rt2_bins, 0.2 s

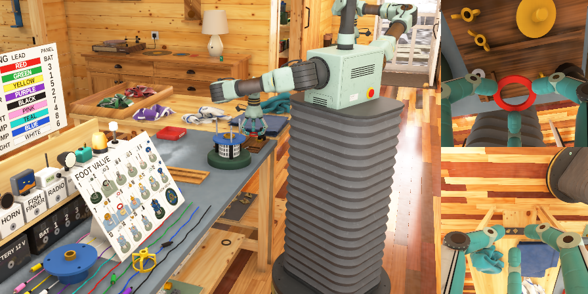R 372 -501 1170, 0 0 -100, 0 100 0, 30, tips 0 -23 146, 20 12 147, -20 12 147. L 458 81 847, 0 0 -100, 74 -67 0, 47, tips 0 32 134, 27 -16 133, -27 -16 134. Base. Camera -1099 1510 1601, 73 -58 -36, -62 -78 -1

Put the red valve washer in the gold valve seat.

0 128 128 128 128 128 128 201 128 128 128 128 128 128 128 128 128 126 135 163 128 128 125 198 128 128 128 128 128 128 128 128 128 128 128 128
